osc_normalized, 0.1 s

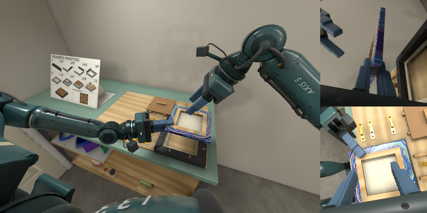R 421 27 240, 0 50 -86, 100 0 0, 60. L 389 88 155, 50 -87 -1, -2 0 -100, 12. Base. Camera 110 29 462, 74 26 -62, 33 -94 0

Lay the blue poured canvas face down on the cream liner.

[0.007, -0.003, -0.036, 0.000, 0.000, 0.000, -0.09, 0.000, 0.000, 0.000, 0.000, 0.000, 0.000, 0.88, 0.000, 0.000, 0.000]
